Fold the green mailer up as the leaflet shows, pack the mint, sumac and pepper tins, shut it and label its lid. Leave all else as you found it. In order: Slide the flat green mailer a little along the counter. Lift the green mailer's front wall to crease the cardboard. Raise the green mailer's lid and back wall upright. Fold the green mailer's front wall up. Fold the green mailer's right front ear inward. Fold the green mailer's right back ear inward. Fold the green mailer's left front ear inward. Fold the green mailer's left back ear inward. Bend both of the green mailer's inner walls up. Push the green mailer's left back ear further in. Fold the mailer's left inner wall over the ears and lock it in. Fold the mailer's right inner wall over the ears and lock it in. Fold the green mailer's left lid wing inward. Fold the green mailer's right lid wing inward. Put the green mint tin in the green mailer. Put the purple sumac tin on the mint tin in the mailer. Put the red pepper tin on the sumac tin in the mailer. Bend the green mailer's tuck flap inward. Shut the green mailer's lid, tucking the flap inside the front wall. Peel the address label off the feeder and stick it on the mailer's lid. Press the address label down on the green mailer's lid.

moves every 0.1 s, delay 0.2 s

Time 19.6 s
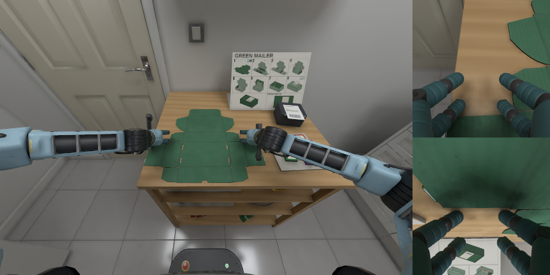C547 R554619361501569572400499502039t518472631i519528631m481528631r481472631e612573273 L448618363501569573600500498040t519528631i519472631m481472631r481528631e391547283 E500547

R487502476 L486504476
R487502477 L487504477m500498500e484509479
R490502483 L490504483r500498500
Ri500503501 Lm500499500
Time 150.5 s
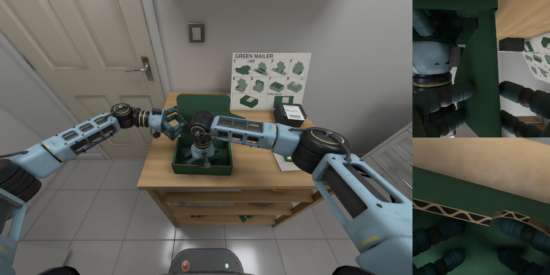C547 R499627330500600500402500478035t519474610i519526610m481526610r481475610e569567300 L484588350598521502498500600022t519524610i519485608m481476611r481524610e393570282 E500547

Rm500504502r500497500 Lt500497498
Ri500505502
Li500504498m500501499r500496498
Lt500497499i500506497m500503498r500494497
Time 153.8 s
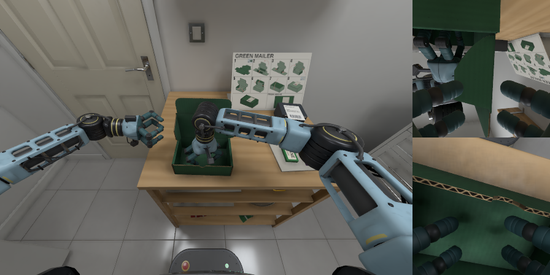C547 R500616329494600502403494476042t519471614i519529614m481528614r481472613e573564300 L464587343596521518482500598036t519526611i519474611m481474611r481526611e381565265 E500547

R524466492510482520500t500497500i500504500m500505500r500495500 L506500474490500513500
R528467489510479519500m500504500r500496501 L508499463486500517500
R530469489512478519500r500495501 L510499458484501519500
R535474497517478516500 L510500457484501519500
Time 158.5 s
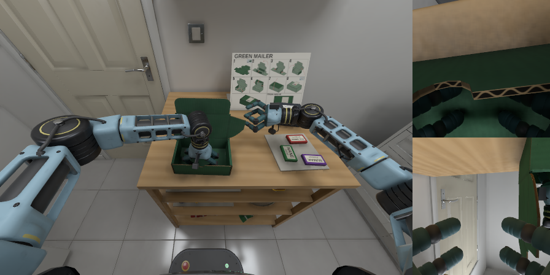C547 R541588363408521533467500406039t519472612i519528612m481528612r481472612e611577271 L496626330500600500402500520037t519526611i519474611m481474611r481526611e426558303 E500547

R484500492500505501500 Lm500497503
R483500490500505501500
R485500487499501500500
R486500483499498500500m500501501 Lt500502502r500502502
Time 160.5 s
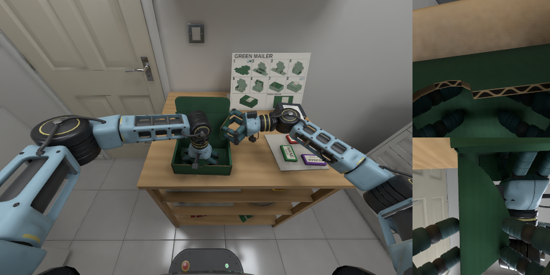C547 R516589346402520509490499400039t519472612i519528612m481529613r481472612e608580274 L496626330500600500402500520037t519526611i519474611m481474611r481527611e426558303 E500547

hold
Lm500494503
Rm500502500 Lr500504502
hold
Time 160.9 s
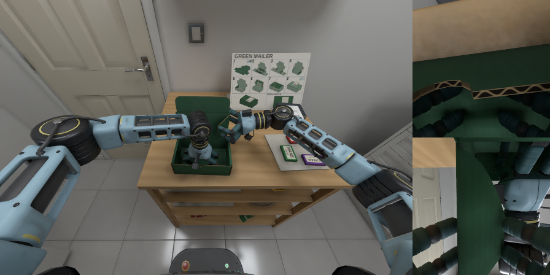C547 R513588346402521504495499400039t519472612i519528612m481529613r481472612e604580278 L496626330500600500402500520037t519526611i519474611m481474611r481526611e426558303 E500547

Rt500503497i500497497m500501500r500503497 Li500493503
R499500502m500501500 Lm500493503
R498500503t500503498i500497498m500501500
R498500504t500504499i500496499m500500501r500504499
R498500504t500505500i500495500m500500501r500504499 Lt500504502
R499500504t500505500i500495500m500499500r500505500
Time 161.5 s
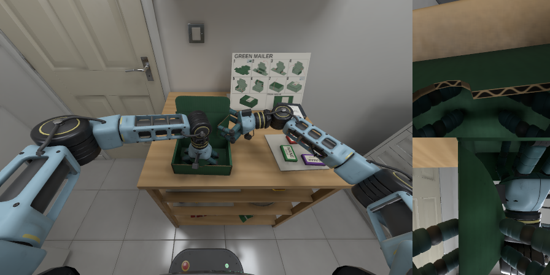C547 R512588347402521505495500400033t519475609i519525609m481529613r481475610e604580278 L496626330500600500402500520037t519527611i519473611m481473611r481527611e426558303 E500547

R499500504t500505500i500495500m500499500r500505500
R499500504t500500499i500500499r500505500
R498500504t500502499i500496498m500496499r500503498
R498500504t500506496i500489493m500487495r500509494 Lt500505503r500505503
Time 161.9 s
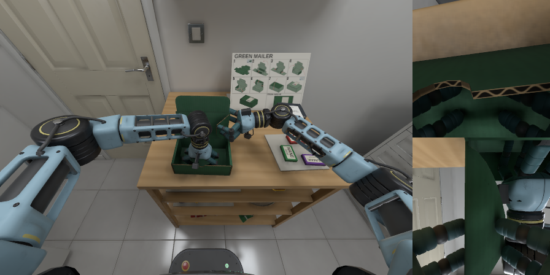C547 R512588348402521505495499400023t519481609i519521610m481529614r481480610e603580279 L496626330500600500402500520037t519527611i519473611m481473611r481527611e426558303 E500547

R499500504t500510493i500483488m500480489r500514489
R499500504t500509493i500484488m500481489r500515489
Rt500509495i500486492m500487489r500514491
Rt500510495i500489496m500494494r500511495
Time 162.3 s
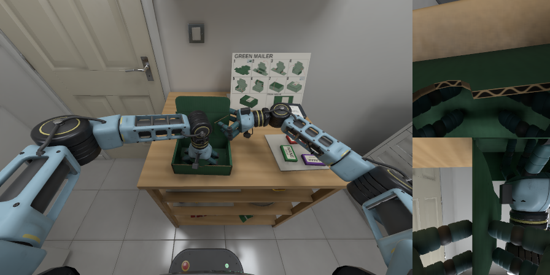C547 R512589349402521504495499400008t519487606i519511604m481516608r481488604e602580280 L497626330500600500402500520037t519527611i519473611m481473611r481527611e426558303 E500547

Ri500490497m500497497r500510496
Rt500507497i500489496m500497497r500510495 Li500493503
Ri500488493m500496496r500510493
hold
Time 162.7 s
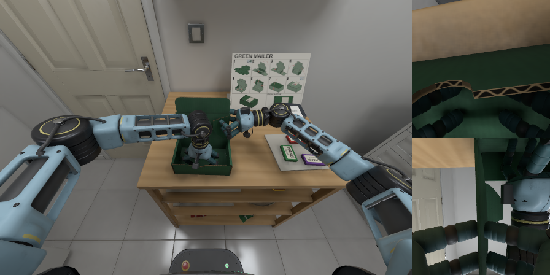C547 R512588350402521505495499400000t519492606i519509604m481511604r481493604e602580280 L496626330500600500402500520038t519527612i519473611m481473611r481527612e426558303 E500547

Rt500506495 Lr500504502
Lt500504502
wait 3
Li500494503
hold
Ri500488491m500496497
hold
hold
R499500498t500503498i500493496m500498499r500505496
R500500495t500500501i500500501m500500499r500499500
R501500493t500498500i500502500m500502500r500498500e506498495 Lt500504501r500503501
R502500491t500496500i500504500m500504500r500496500e507498495
R502501491t500488500i500511501m500510502r500488501e507498494
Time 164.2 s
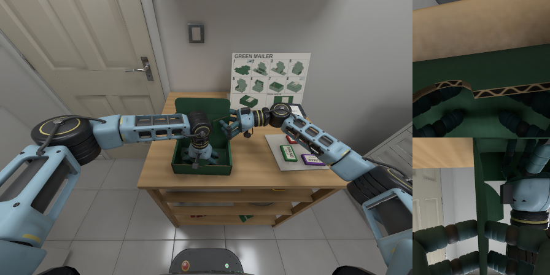C547 R512588349402521505495499400001t519492607i519509604m481512605r481493605e603580280 L496626330500600500402500520038t519527612i519473611m481473611r481527612e426558303 E500547

R504501491t500481504i500520508m500520510r500479506
R512500493500502501500t500480504i500515507m500522511r500478506
R520500494500505501500t500490503i500509505m500522510r500483505
R527500495500507500500t500498501m500517506r500496502
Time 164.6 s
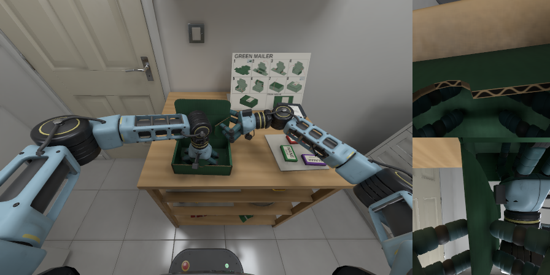C547 R513589346402521505495500400023t519479609i519519607m481522609r481482607e605579278 L497626330500600500402500520038t519527611i519473611m481473611r481527611e426558303 E500547

R530500496500508500500t500500501m500508503r500499501
R530499496500507500500m500499499 Lm500495502
R530498495500507500500m500495497 L498506500
R530497495500507500500m500494496 L499496500500501501500t500503501
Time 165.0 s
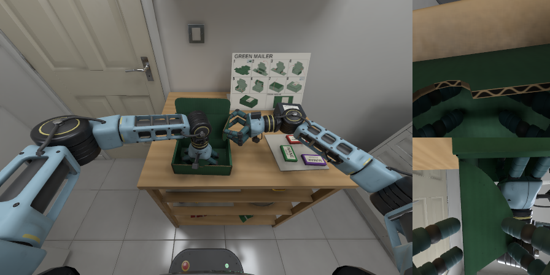C547 R521589345403521512488500401039t519472612i519527612m481539620r481472612e611578271 L496626330500600500402500520038t519527611i519473611m481473611r481527611e426558303 E500547

R530497492501506498500m500495497 L500483500500503501500
R528497483510500489500m500493495 L501471500500504500500i500495502r500502501
R525499471519494478500m500495496 L502462499500505500500t500500499i500500499m500500499r500500499
R523500462526489469500 L501461495501506499500t500499499i500502498m500502498r500499499
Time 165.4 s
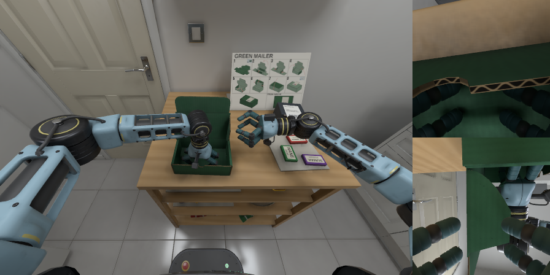C547 R531588343404521520480500402039t519472613i519528612m481533616r481472613e617575263 L496625329500600500402500521041t519528612i519471613m481471613r481528612e426557303 E500547

R522501458528487464500 L500462491503507497500i500503498
R522502458529486463500 L498464485505508494500e484482495
R521501461529485462500 L496466481506509492500i500501499
R521499478526482462500 L496467477507509491500
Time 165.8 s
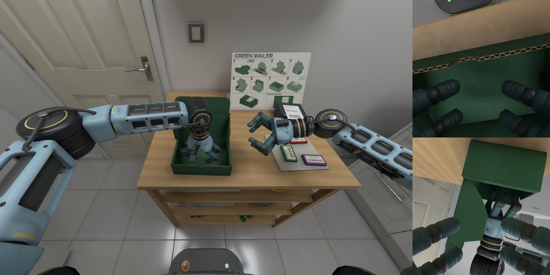C547 R539588332412543520492527404039t519472613i519528612m481528613r481472613e623565253 L497612328501600501404501527039t519527611i519472612m481472612r481527612e424552302 E500547

R522497497522479462500 L493469476507510491500
R523495517518476461500 L481476479504512493500
R523494530516475460500 L466482483501513495500
R522493536515474460500 L454487485498514497500
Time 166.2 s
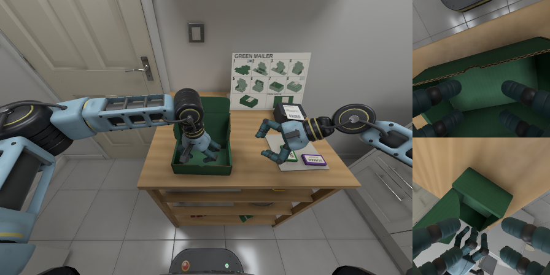C547 R547589324432570522526551418039t519472613i519528612m481528612r481472613e626558248 L496601322511599508407507537038t519527611i519473612m481473611r481527612e416547300 E500547

R521492537515474459500 L449489485497514498500
R520491536515474459500e474494548 L447490484497515498500
R521492535515475459500 L447490484498515499500
R521492535515475459500 L448490485498515499500
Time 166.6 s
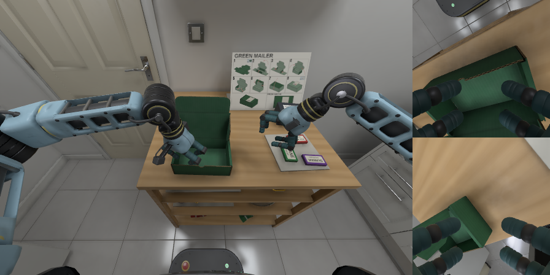C547 R555588333462590520568542440039t519472613i519528612m481528612r481472613e620562264 L484596317517598507414511551038t519527611i519473612m481473611r481527612e401547291 E500547

R520492533514476461500 L448490486498516499500
R514494524510482471500 L448491487498521502500
R508496513 L448491490499528506500
L449491491500535510500e486495477
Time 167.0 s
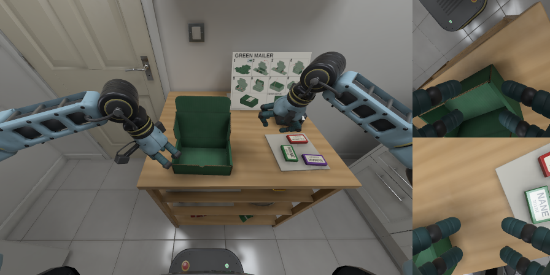C547 R564585345497596528594513468039t519472613i519528612m481528612r481472613e613558275 L467592313520598502425514564038t519527611i519473612m481473611r481527612e388548279 E500547

L449491493502539513500
L449491493504540513500
L451492493505539513500
L465494494504528509500
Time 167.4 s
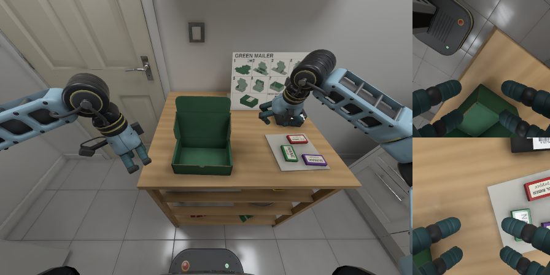C547 R566585348508594532597500477039t519472613i519528612m481528612r481472613e612557278 L451589310512599497450508586038t519527611i519473612m481473611r481527612e382548270 E500547

L480497496502516506500
hold
hold
hold
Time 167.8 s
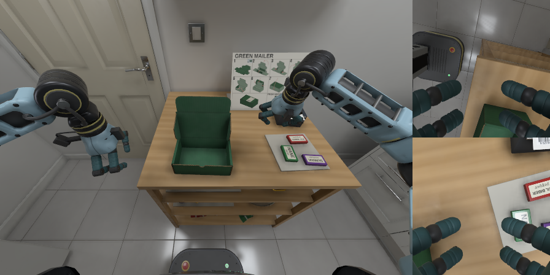C547 R566585349508594533597500477039t519472613i519528612m481528612r481472613e612557278 L438587309501600500482500598038t519527611i519473612m481473611r481527612e378548263 E500547

hold
hold
hold
R501500498 L499499498
hold
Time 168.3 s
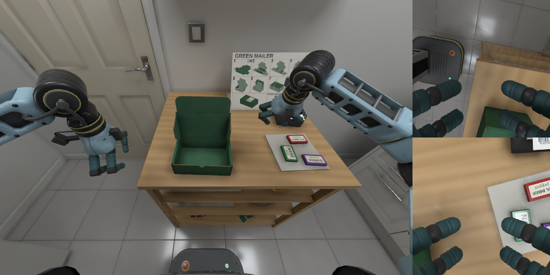C547 R566585349508594533597500477039t519472613i519528612m481528612r481472613e612557278 L437587309500600500484500599038t519527611i519473612m481473611r481527612e378548263 E500547

hold
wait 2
Rt500499501i500502502m500501501r500499501 L500500499
Rt500491509i500509510m500509509r500491509
Rt500478516i500523517m500523517r500478517
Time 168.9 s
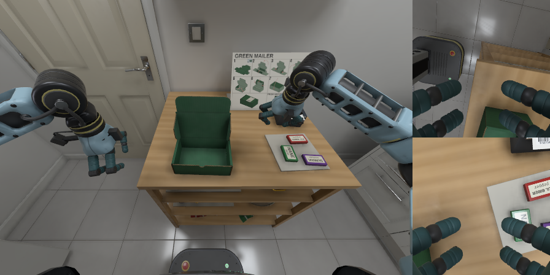C547 R566585348508594533597500477039t519472613i519528612m481528612r481472613e612557278 L437587309500600500484500599038t519527611i519473612m481473611r481527612e378548263 E500547

Rt500470516i500530517m500530517r500470517
Rt500472509i500525511m500525511r500475511
Rr500486504
Ri500510500m500510500r500490500
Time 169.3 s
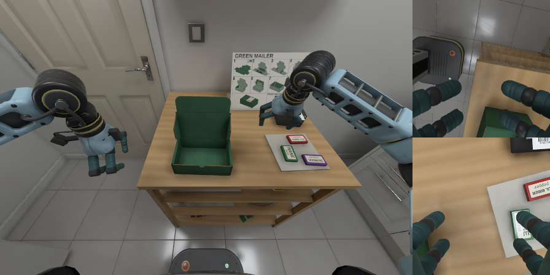C547 R566585348508594533597500477091t519445631i519552630m481553630r481447630e612557278 L437587309500600500484500599038t519527611i519473612m481473611r481527612e378548263 E500547

hold
Rr500496499
R510501495502498500500t500511500i500489500m500489500r500511500
R530504490506495499500t500512500i500488500
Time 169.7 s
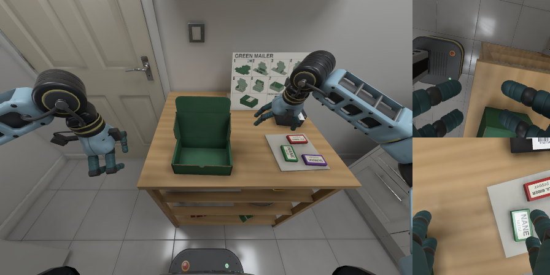C547 R566585348508594533597500477112t519434631i519565631m481565631r481434631e612557278 L437587309500600500484500599038t519527611i519473612m481473611r481527612e378548263 E500547

R550508484510492498500t500510499i500489500m500489500r500511500
R562510480513491498500t500509499i500490499m500490499r500510499
R560517481512491498500t500511499i500490499m500489499r500510499
R545530485509493499500t500512500i500489500m500489500r500511500
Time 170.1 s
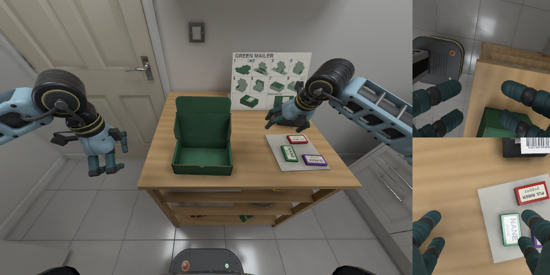C547 R576587345507591540598500483091t519446631i519554632m481554631r481446632e618557269 L437588309500600500484500599038t519527611i519473612m481473611r481527612e378548262 E500547

R527535491506496499500t500503500i500496500m500496500r500504500
R513526495t500510500i500484500m500484500r500516500
Rt500502500i500497500m500497500r500502500
Rt500512499i500484498m500483498r500516498
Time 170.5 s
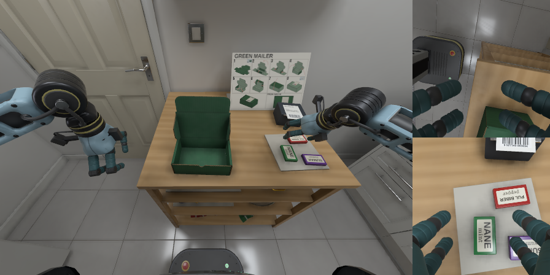C547 R590596341505587549599500490071t519457631i519544631m481544631r481456631e626556250 L437587309500600500484500599038t519527611i519473612m481473611r481527612e378548263 E500547

Rt500499500i500503500m500503500r500497500
Rr500497500
R499500499
hold
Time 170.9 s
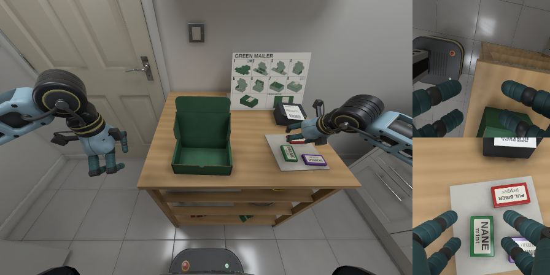C547 R591598341505586550599500490055t519464631i519535631m481534631r481465631e626555247 L437587309499600500484500599038t519527611i519473612m481473611r481527612e378548263 E500547

R499505499i500501500m500501500r500499500
R500513499
R500521499
R501525500
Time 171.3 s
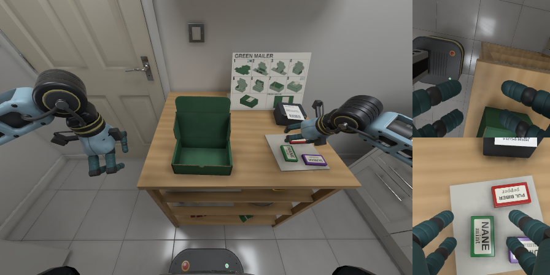C547 R591598341505586550599500490063t519461631i519540631m481539631r481461631e626556247 L437587309499600500484500599038t519527611i519473612m481473611r481527612e378548263 E500547

R500527500
R500527500
R500527499499500501500
R500523499
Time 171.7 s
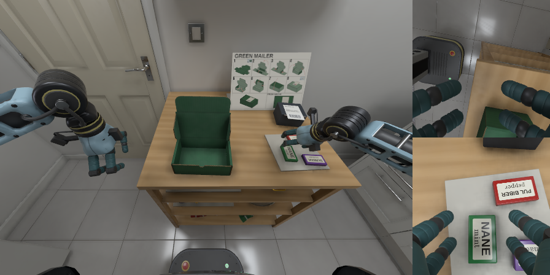C547 R591607341505587550599500490063t519460631i519540631m481539631r481461631e626557247 L437587309499600500484500599038t519527611i519473612m481473611r481527612e378548263 E500547

R500520499
R500518498
R500515498
hold
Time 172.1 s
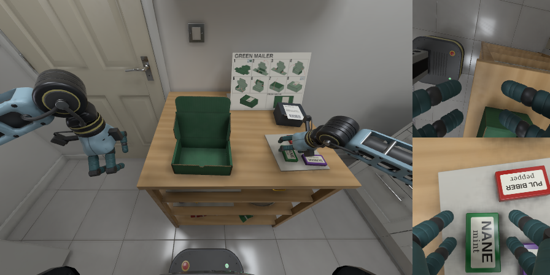C547 R591614341505587549599501490063t519460631i519540631m481539631r481461631e626558248 L437587309499600500484500599038t519527611i519473612m481473611r481527612e378548263 E500547

hold
R499501499
hold
hold
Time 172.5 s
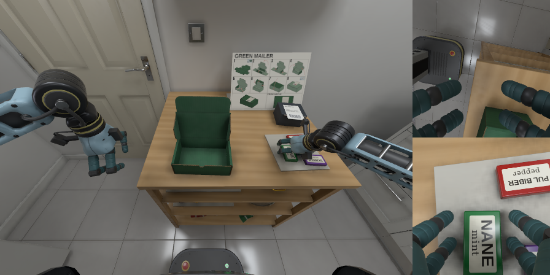C547 R591618341505587549599500490063t519460631i519540631m481539631r481461631e626559248 L437587309499600500484500599038t519527611i519473612m481473611r481527612e378548263 E500547

hold
hold
Rt500511500i500489500m500488500r500511500
Rt500504500i500495500m500494500r500506500
Rt500511498i500483497m500482497r500518497
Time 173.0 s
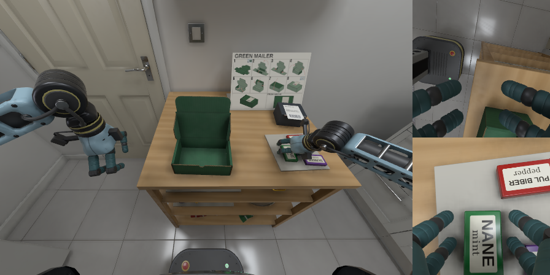C547 R591618341505587549599500490063t519461631i519540631m481540631r481461631e626559248 L437587309499600500484500599038t519527611i519473612m481473611r481527612e378548263 E500547

Rt500520495i500470491m500469491r500531491
Rt500526492i500463486m500463486r500536486
Rt500517495i500476491m500468489r500531488
Rt500488504i500518506m500498501r500500501
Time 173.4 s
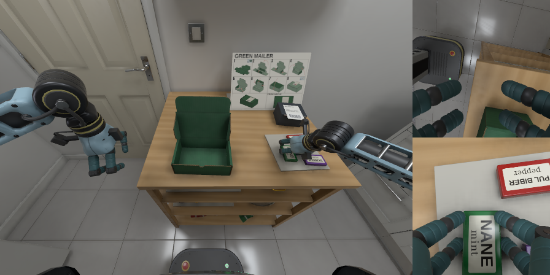C547 R591618341505587549599500490020t519480628i519516627m481530630r481472630e626559248 L437587309499600500484500599038t519527611i519473612m481473611r481527612e378548263 E500547

Rt500483506
Rt500485505m500497501r500501501
hold
Rm500496500r500504500
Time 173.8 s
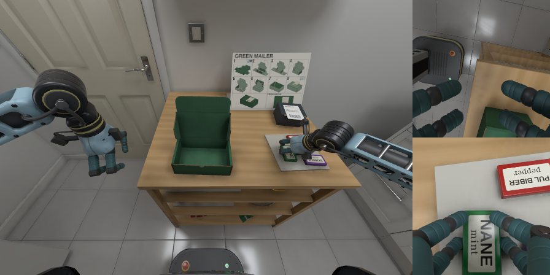C547 R591618341505587549599500490030t519475630i519521630m481531631r481469631e626559248 L437587309500600500484500599038t519527611i519473612m481473611r481527612e378548263 E500547

Rm500495500
Rr500505499
hold
R500497500m500494499r500506499
R500490500
R500482500m500493499r500507499
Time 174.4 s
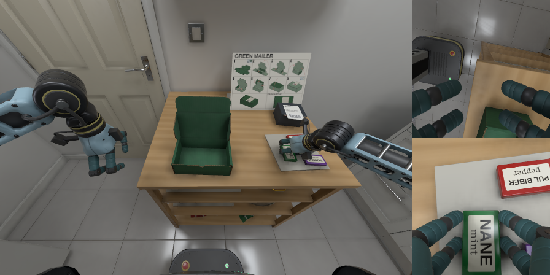C547 R591617341505587549599500490039t519472631i519528631m481530632r481469632e626559248 L437587309500600500484500599038t519527611i519473612m481473611r481527612e378548263 E500547

R500477499
R500476499
R500476499m500492499r500508499
R500481499m500492498r500508498
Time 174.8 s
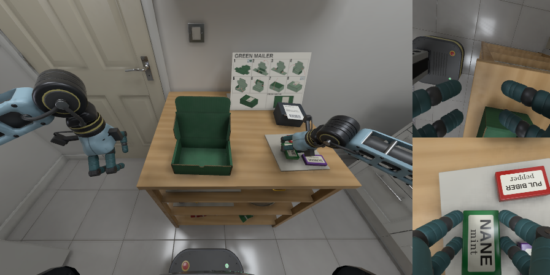C547 R591612341504587549599501490039t519472631i519528631m481530632r481470632e626558248 L437587309499600500484500599038t519527611i519473612m481473611r481527612e378548263 E500547

R500487499r500509498
R500494499m500491498
Rr500509498
hold
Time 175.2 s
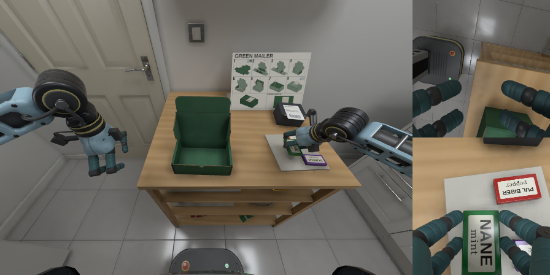C547 R591607341505587549599501490039t519472631i519528631m481530631r481470631e626557247 L437587309499600500484500599038t519527611i519473612m481473611r481527612e378548263 E500547

Rm500490498r500510498
R500496499
R500478499
R497461498m500489498r500511498
R483460491499499499500m500489497
R467470484497499500500
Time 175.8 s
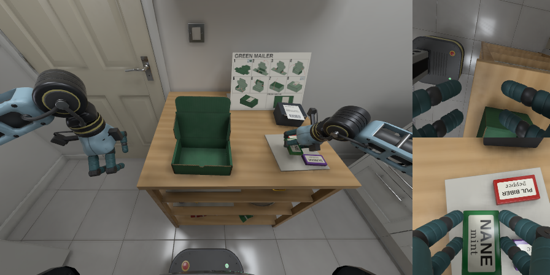C547 R591605341504587549599501490039t519472631i519528631m481530631r481470631e626557247 L437587309499600500484500599038t519527611i519473612m481473611r481527612e378548263 E500547

R453483478495498500500m500488497r500512497
R445491474494498500500e491504528
R441496472493498500500
R439497471493498500500r500513497
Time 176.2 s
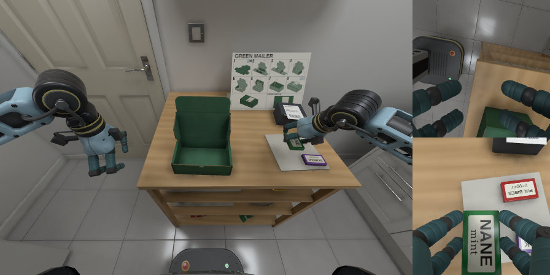C547 R582594338504588547600500491040t519472631i519528631m481530631r481470631e625557251 L437587309499600500484500599038t519527611i519473612m481473611r481527612e378548263 E500547

R439497471493499500500m500487497
R439497471493499501500
R439498473493498501500
R438499475494498501500r500514497
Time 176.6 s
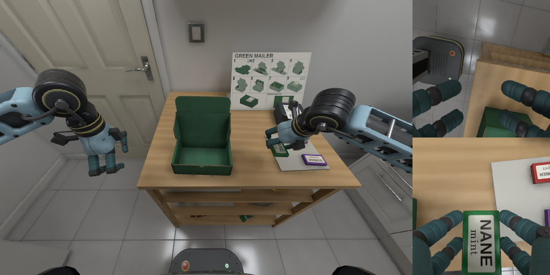C547 R563593329503591541600500493040t519472631i519528631m481530631r481470631e621559262 L437587309499600500484500599038t519527611i519473612m481473611r481527612e378548263 E500547

R437500480m500486497
R435502484e454496548
R434502489r500515497e452486545
R434502493501500500500m500485497e446481542
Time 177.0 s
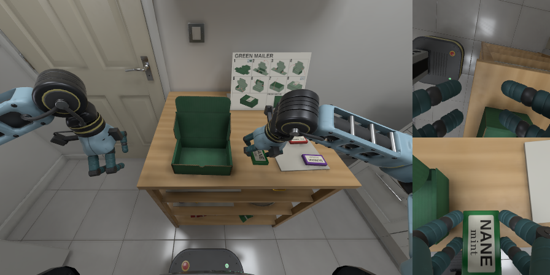C547 R543593322502594535600500494040t519472631i519528631m481530631r481470631e611561278 L437587309499600500484500599038t519527611i519473612m481473611r481527612e378548263 E500547

R435502498502500500500e443484537
R435503503504500500500e444481531
R439505514506500501500r500516497e446484524
R445509525509499501500m500484497e450488518
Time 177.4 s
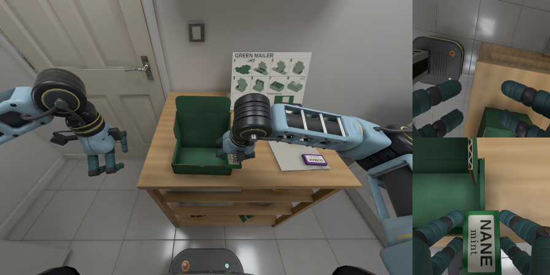C547 R521593320502594535600499494040t519472631i519528631m481530631r481470631e594556293 L437587309499600500484500599038t519527611i519473612m481473611r481527612e378548263 E500547

R457519534512499501500e461500511 Le500502501
R469527537513499501500r500516496
R483534529r500517496
R493537517506499501500m500483496
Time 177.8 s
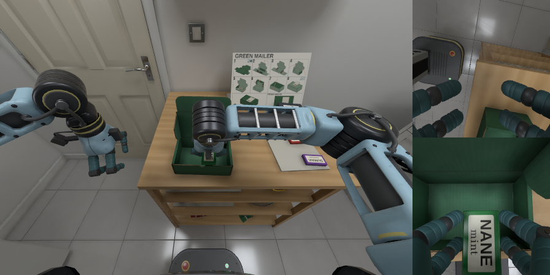C547 R503597327503591542600499494040t519472631i519528631m481530631r481471631e577553300 L437588309499600500484500599038t519527611i519473612m481473611r481527612e378548263 E500547

R499538508
R501537503
R501530501r500518496
R501523500m500482496
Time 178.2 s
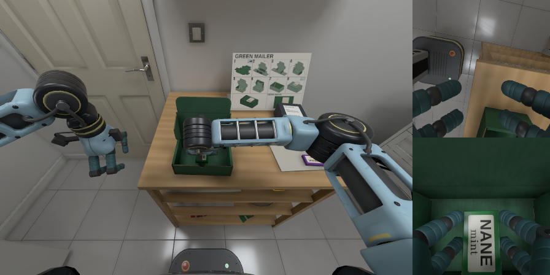C547 R498609335503587549600499495040t519472631i519528631m481529631r481471631e573558301 L437588309499600500484500599038t519527611i519473612m481473611r481527612e378549263 E500547

R501516500r500518495
R502513499
Rm500481495
Rr500519495
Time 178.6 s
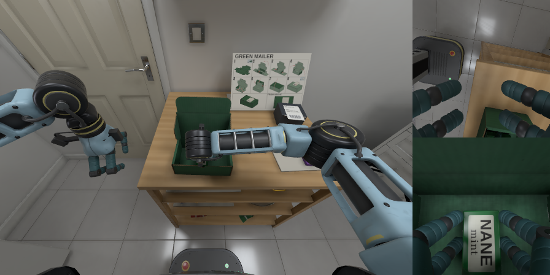C547 R498617335503587549600500495040t519472631i519528631m481529631r481471631e573562300 L437588309500600500484500599038t519527611i519473612m481473611r481527612e378549263 E500547

R501501499
hold
Rm500480495
hold
Rt500488500i500512500m500492498r500507498
Rt500476500i500524500m500507501r500492501
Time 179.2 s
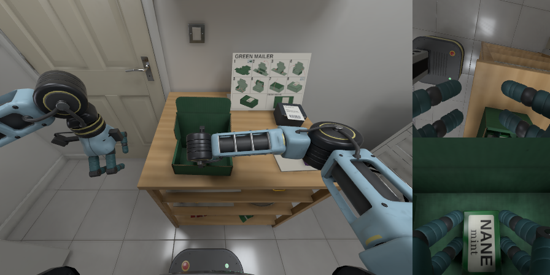C547 R499619335503587550600500495040t519472631i519528631m481530631r481471631e573563300 L437588309500600500484500599038t519527611i519473612m481473611r481527612e378549263 E500547

Rt500474500i500527500m500517502r500482502
Rm500522501r500478501
Rt500492499m500524499r500476499
Rm500521497r500480497
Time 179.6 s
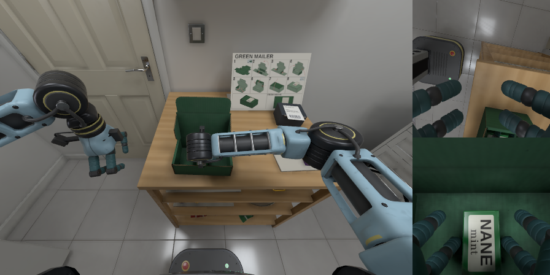C547 R498619335503587550600500495086t519448632i519550632m481537633r481462633e573563300 L437588309500600500484500599038t519527611i519473612m481473611r481527612e378549263 E500547

Rm500517497r500485497
Ri500501500m500508498r500493498
Rm500500499r500501500
Rm500496501r500504501
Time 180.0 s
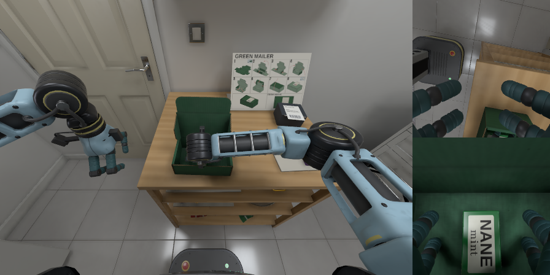C547 R499620335503587549600500495097t519443631i519556631m481560631r481439631e573563300 L437588309500600500484500599038t519527611i519473612m481473611r481527612e378549263 E500547

Rm500496501
hold
R501495499
R501488499r500501500
